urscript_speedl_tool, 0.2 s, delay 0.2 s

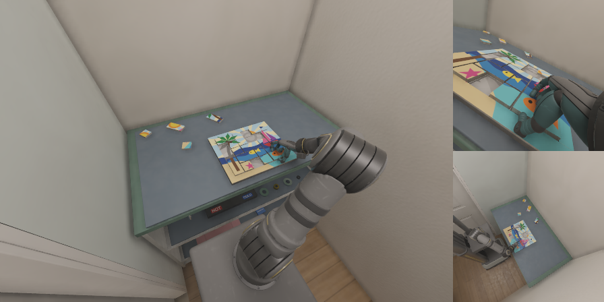R 210 555 471, -42 90 -7, -44 -14 89, 24, tips 13 14 91, 13 64 91, 6 38 53. Base. Camera 585, 0 74 67, 100 0 0

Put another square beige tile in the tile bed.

speedl(in_tool([0.000, 0.000, 0.000, 0.00, 0.00, 0.00]), a=5)
rq_move(163)
set_thumb([0.000, -0.016, 0.000])
set_index([0.001, 0.020, 0.000])
set_middle([0.000, -0.005, 0.015])
set_base([0.000, 0.000, 0.00])
